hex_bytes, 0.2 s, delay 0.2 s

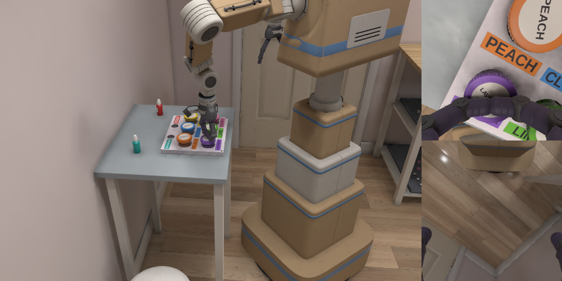R 270 622 1647, 1 100 -2, -84 0 -54, 126, tips 0 -74 146, 0 74 147. L -23 736 1145, 0 100 -1, -43 0 91, 0, tips 0 5 127, 0 -6 128. Base. Camera 1559, -1 54 84, 100 2 0

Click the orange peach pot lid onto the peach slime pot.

8037F27FF8008008000008008008008008008009C2922811800800800FFF800800800800800800800800800
